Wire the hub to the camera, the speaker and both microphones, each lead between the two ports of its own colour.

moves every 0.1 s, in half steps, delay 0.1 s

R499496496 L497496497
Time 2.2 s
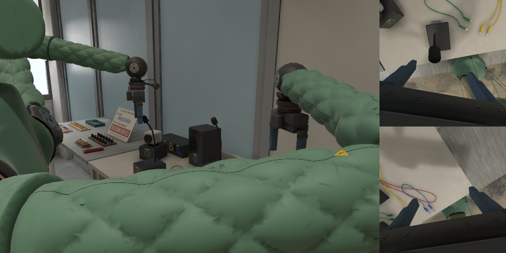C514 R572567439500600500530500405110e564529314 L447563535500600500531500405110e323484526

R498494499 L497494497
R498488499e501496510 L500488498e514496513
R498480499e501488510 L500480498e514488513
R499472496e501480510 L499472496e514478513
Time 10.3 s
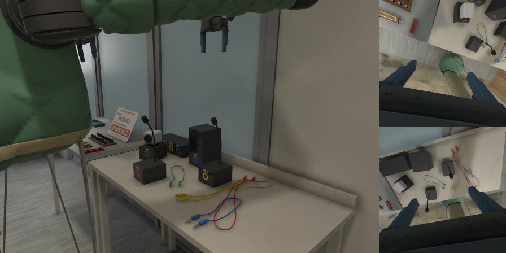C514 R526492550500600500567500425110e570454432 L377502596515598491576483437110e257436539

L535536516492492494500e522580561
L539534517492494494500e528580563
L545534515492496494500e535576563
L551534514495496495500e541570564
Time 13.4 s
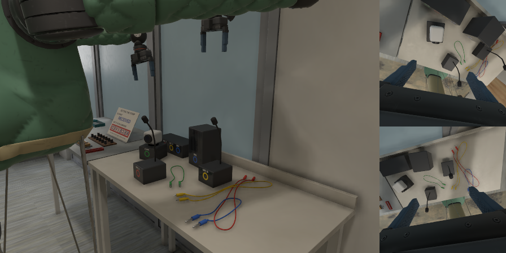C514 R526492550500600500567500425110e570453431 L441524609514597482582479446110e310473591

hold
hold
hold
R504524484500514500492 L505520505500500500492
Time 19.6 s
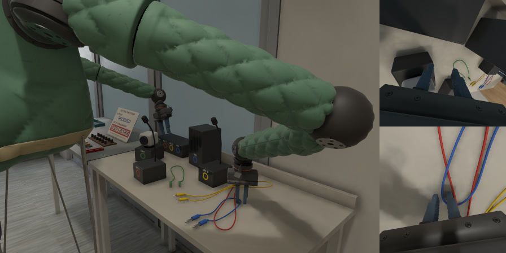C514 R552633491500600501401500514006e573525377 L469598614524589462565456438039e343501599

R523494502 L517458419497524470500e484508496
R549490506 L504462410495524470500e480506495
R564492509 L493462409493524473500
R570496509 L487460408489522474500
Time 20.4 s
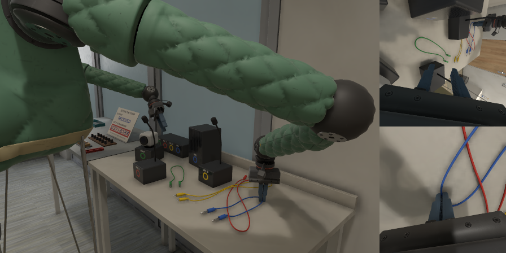C514 R575633494499600501401499514002e574522379 L470583579540571443520432430036e329502595

R570498492 L497490480497504495500
R569498489
R570496484
R570496482
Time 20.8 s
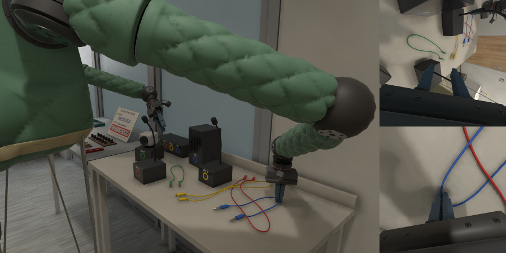C514 R591633493499600501401499514002e574521379 L469582576541569440516430431036e327503595

R571498480
R569498478
R571498480
R567498481
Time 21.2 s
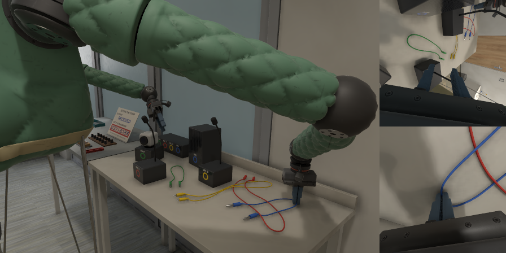C514 R606633489499600501401499514002e575520379 L469582576541569440516430431036e327503595

R558498483
R546498486
R527496491
hold
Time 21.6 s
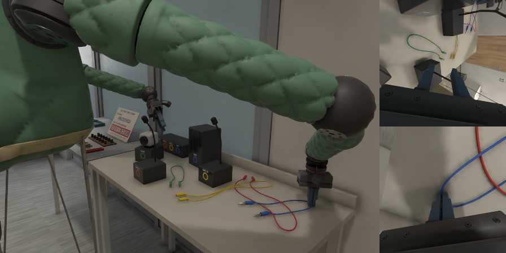C514 R618633486499600501401499514002e574520380 L469582576541569440516430431036e327503595

hold
hold
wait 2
R500500498 L501498498
hold
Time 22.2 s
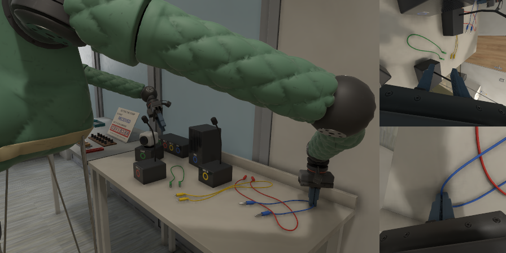C514 R618632486500600501401500514002e575520380 L469582576541569440516430431036e327503595

R498498499
hold
hold
hold
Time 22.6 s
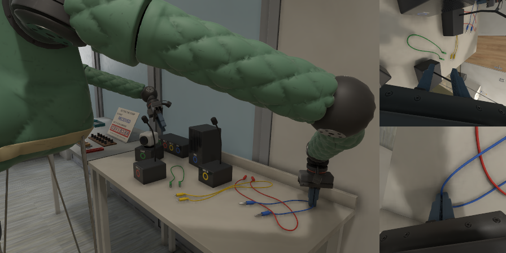C514 R618633486500600501401500514002e574520380 L469582576541569440516430431036e327503595

R491468498
R483438496
R476418496e511466487
R474414496e512462491
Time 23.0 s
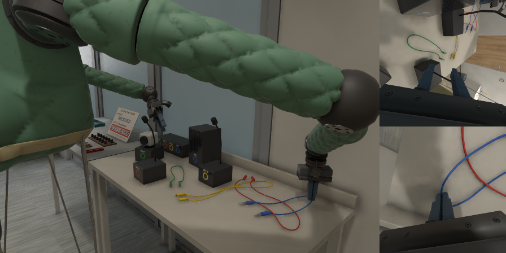C514 R616624486500600501401500514002e576517377 L469582576541569440516430431036e327503595

R474410494
R470410495
R470414495
R470412495
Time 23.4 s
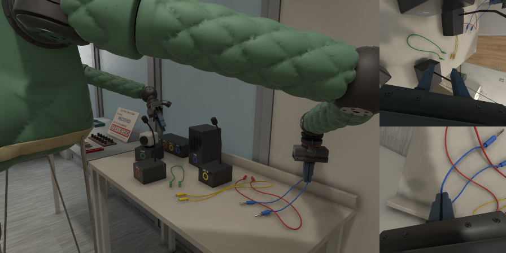C514 R609606486500600501401500514002e578507370 L469582576541569440516430431036e327503595

R469412493
R466414494
R466412494
R463412493e506468500
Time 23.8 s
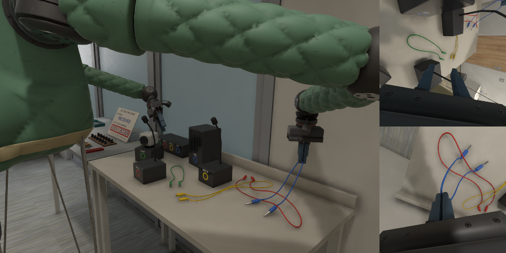C514 R603587485500600501401500514002e579500364 L469582576541569440516430431036e327503595

R467414492e506466499
R471414493
R476412494
R482410494
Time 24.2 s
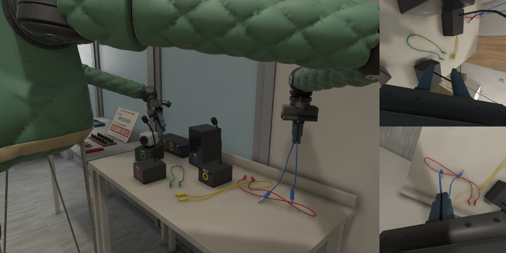C514 R596568484500600501401500514002e580492359 L469582576541569440516430431036e327503595

R486410495
R488408495
R490424494
R495438495e504476516
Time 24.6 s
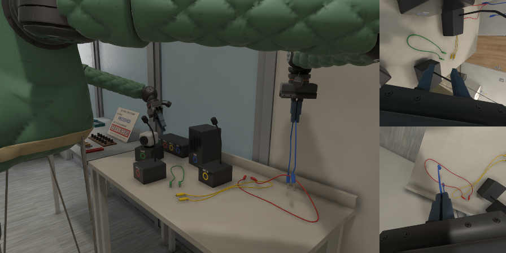C514 R593549483500600501401500514002e580485356 L469582576541569440516430431036e327503595

R497468495
hold
hold
R500498498
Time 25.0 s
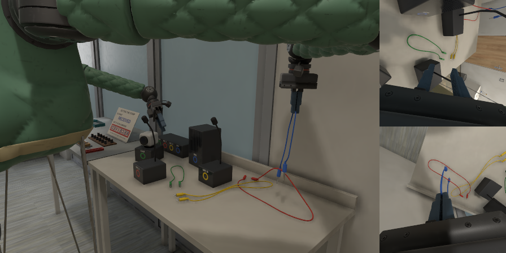C514 R592544483500600501401499514002e581481356 L469582576541569440516430431036e327503595

hold
hold
hold
hold
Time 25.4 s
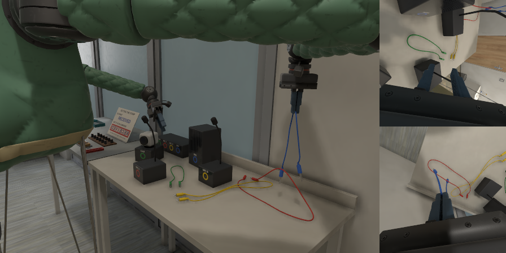C514 R593544483500600501401499514002e581481356 L469582576541569440516430431036e327503595

hold
hold
hold
hold
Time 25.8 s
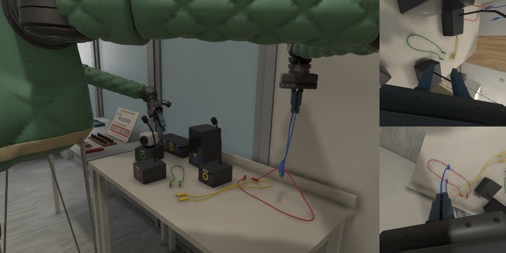C514 R593544483500600501401499514002e581481356 L469582576541569440516430431036e327503595

hold
hold
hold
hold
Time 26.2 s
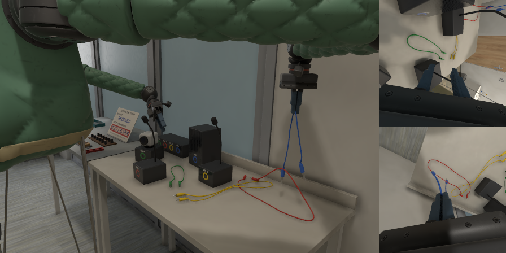C514 R593544483500600501401499514002e581481356 L469582576541569440516430431036e327503595

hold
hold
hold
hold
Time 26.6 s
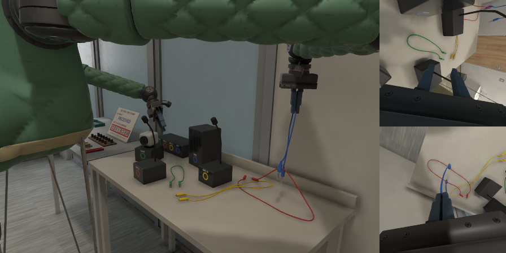C514 R593544483500600501401499514002e581481356 L469582576541569440516430431036e327503595

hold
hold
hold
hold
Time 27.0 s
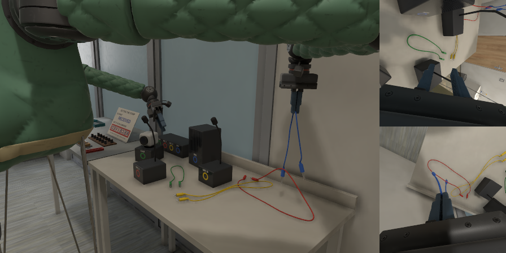C514 R593544483500600501401499514002e581481356 L469582576541569440516430431036e327503595

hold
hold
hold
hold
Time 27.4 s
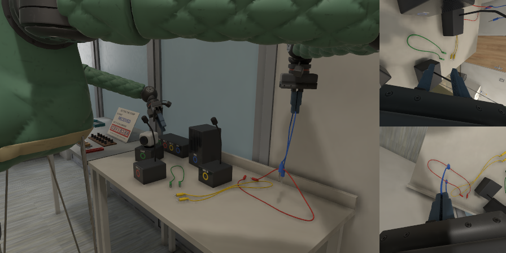C514 R593544483500600501401499514002e581481356 L469582576541569440516430431036e327503595

R510498498500514500500
R520498499500528500500
R529496499500542500500
R533496500500550500500
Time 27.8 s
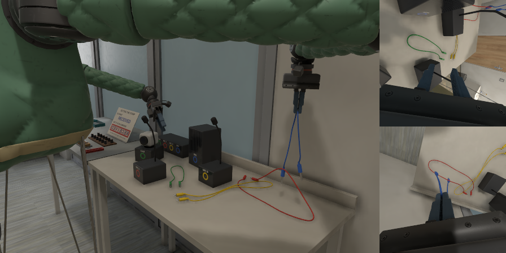C514 R596544483499600501404499528002e581482356 L469582576541569440516430431036e327503595

R537498499500554500500
R537498499500556498500
R537496499500556498500
R537496499500554500500e503502530
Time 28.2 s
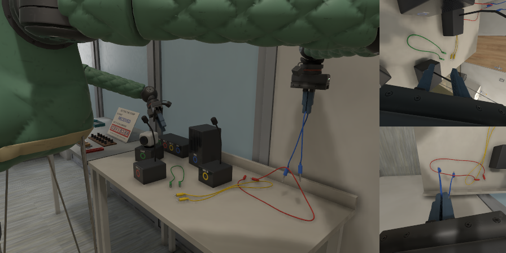C514 R604544484500600500424500565002e581482358 L469582576541569440516430431036e327503595

R537496499500552500500e505500528
R533498500500548500500e505502528 Le517510504
R527498499500540500500
R518494499500526498500
